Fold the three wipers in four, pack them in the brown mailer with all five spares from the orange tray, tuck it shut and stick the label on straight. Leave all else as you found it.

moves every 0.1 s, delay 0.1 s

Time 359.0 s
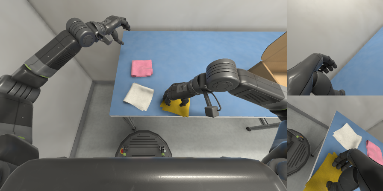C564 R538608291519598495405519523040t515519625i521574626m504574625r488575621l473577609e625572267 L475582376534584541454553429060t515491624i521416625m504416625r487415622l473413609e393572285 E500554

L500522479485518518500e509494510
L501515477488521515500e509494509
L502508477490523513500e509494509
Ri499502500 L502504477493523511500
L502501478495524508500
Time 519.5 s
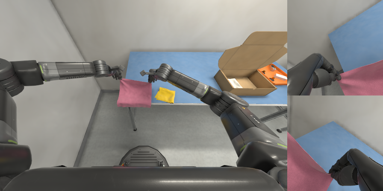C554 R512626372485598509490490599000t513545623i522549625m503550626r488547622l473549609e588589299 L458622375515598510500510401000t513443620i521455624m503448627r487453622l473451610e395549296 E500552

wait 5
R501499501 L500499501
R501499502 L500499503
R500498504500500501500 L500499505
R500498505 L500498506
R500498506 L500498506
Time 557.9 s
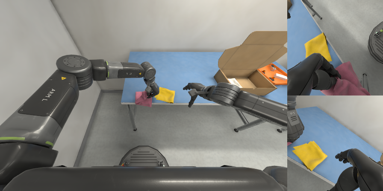C554 R565617332490599509500491600096t515488623i521605624m504606625r487607622l472604602e634568255 L509638346456590505410456500000t508456624i521452625m502446628r487453622l472451609e441558314 E500552

L506502498504502513500
L505502498504502512500e527502498
L504501498503502510500e522507498
L502500498502501506500e512505498
hold
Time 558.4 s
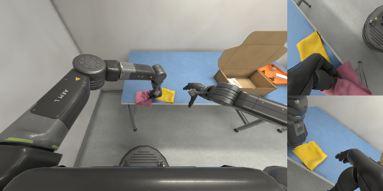C554 R565617332490599509500491600096t515488623i521605624m504606625r487607622l472604602e634567255 L511639346440579512420439500000t508456624i521452625m502446629r487453622l472451609e454557313 E500552

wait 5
L499499499
hold
Lt509484494i499508497m503510495r500498500l500498500
Lt508497498i500495500m502501496r500491501l499492501
Lt507511500i500486501m501489499r499485500l501487501
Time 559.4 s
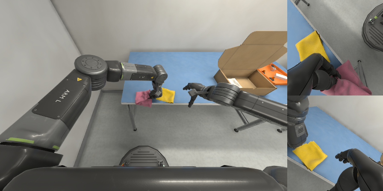C554 R565617332490599509500491600096t515488623i521605624m504606625r487607622l472604602e634568255 L511639346439578512421439500000t508456624i521453625m503445629r487452622l472450609e455558313 E500552

Lt507515501i500483501m501490498r500488500l500485500
Lt506517501i499483499m501491498r501491499l501491499
Lt501508500i500492499m500497498r501494500l500493499
Lt500502500i500498500
Ll500498500
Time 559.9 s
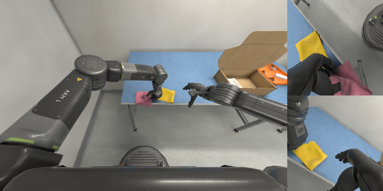C554 R565617332490599509500491600096t515488623i521605624m504606625r487607622l472604602e634568255 L511639346439578512421439500024t515473624i521434625m504434625r488435621l472433609e455558313 E500552

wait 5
L500498499500500498500t500503500i500497500m500497500r500496500l500496500
L500497499500500495500t500508500i500492500m500492500r500492500l500492500e491504501
L500497499500500493500e486507501
L500497498500500492500
L500497498500500492500
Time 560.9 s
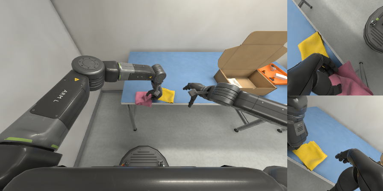C554 R565617332490599509500491600096t515488623i521605624m504606625r487607622l472604602e634568255 L511638346443582512418443500035t515478624i521428626m504428625r488427622l472425609e452559313 E500552

L500497499500500492500
L500497499500500491500
L500497498500500490500t500502500i500498500m500498500r500498500l500498500
L499497497500500489500
L499498495500500489500
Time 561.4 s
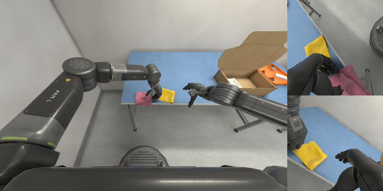C554 R565617332490599509500491600096t515488623i521605624m504606625r487607622l472604602e634568255 L512638345456589512410456500039t515480624i521426626m504426625r488426622l472424609e444560314 E500552

L499498490499500488500
L499499485499500488500
L499499483500500491500
L500499482500500494500
L501501482
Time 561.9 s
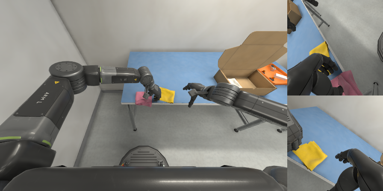C554 R565617332490599509500491600096t515488623i521605624m504606625r487607622l472604602e634568255 L513638341472595512404472500042t515481624i521425626m504425625r488424622l472423609e432563312 E500552

L501503483
L502504485
L502503485
L501502485
L501501486
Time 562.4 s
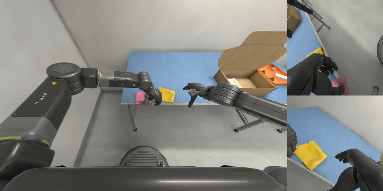C554 R565617332490599509500491600096t515488623i521605624m504606625r487607622l472604602e634568255 L514639333476596512403475500042t515481624i521425626m504425625r488424622l472423609e430564312 E500552

L500501487
L501500487e499505499
L501500487e496516497
L501499488e494527494
L499500490e495528493
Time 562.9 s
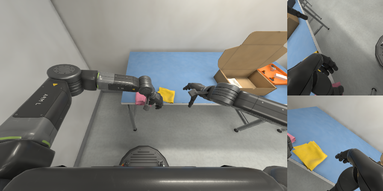C554 R565617332490599509500491600096t515488623i521605624m504606625r487607622l472604602e634568255 L515640327476596512403475500042t515481624i521425626m504425625r488424622l472423609e430566311 E500552

L499499492e497521494
Le499511497
hold
hold
hold
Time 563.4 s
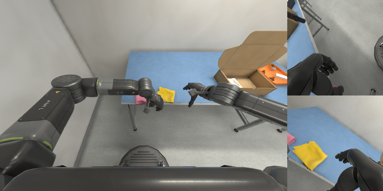C554 R565617332490599509500491600096t515488623i521605624m504606625r487607622l472604602e634567255 L516640324476596512403475500042t515481624i521425626m504425625r488424622l472423609e428575309 E500552

R498499497503500500500t500505501i500495501m500494500r500495500l500496502 L496498490500500499500e493518492
R497499495505500500500t500511501i500489501m500489500r500489500l501492504 L493497482500500498500e487533485
R496500492507500500500t500512501i500487501m500488500r500489500 L488496478500500496500e481536481
R495501491508500500500t500513500i500489500m500488500r500489499l500495503 L485493481501500496500e479526482
R495502490510499500500t500505500i500499500m500498500r500494500l500495502 L481491485501499495500e475518482
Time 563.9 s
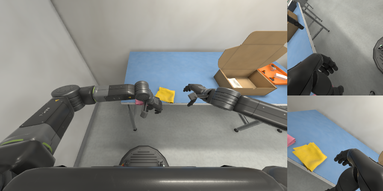C554 R565617330490598516500484599079t515500624i521593626m504594625r487595622l473597606e634567254 L513639317479597512402479500042t515481624i521425626m504425625r488424622l472423609e423584305 E500552

R494504489511499500500t500512500i500495500m500497500r500493500l500492503 L478488489501497494500e471514481
R492507488512499500500t500503500i500499500m500498500r500498500l500499500 L474485492501495492500e467514477
R490509487514500501500t500503500i500497500m500495500r500496500l500498500 L471482493500493491500e464515472
R489511487515500501500t500499500i500497500m500495500 L467480494500492490500e461513468
R488513486515500500500t501513499i500494500m500497500 L464478496501491490500e460510464
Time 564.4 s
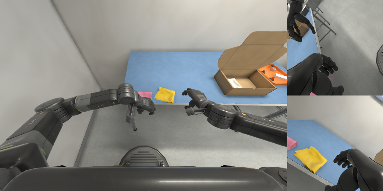C554 R562620326489594534500466594065t515509624i521588626m504589625r487588622l473588610e635569249 L503633313489599512401490494042t515481624i521425626m504425625r488424622l472423609e408593294 E500552

R486514488515499500500t500499500i500500499m500498500l499503499 L462478498501491490500e461509461
R485513490516499500500t500497500i500500499l499500500 L462479500501492489500e461502460
R483515491516500500500i500501500 L460481502501492489500
R481515491516500500500 L459481504501492489500
R478516491515500500500l499505498e485535502 L459481506501491489500
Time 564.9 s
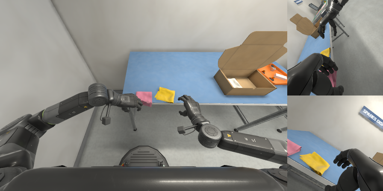C554 R555627321488580559500441581062t515509624i521585625m504585626r487586622l473582611e633580247 L484622312507599514403510478042t515481624i521425626m504425625r488424622l472423609e389594275 E500552

R477517492515499500500l499506498 L459481507501491489500
R476516493515499501500 L459482508501492489500
R475516494515499501500 L460484508501493489500
R475515496515500500500l500500499 L462486508501493490500
R474514498515500500500 L465488508500493491500
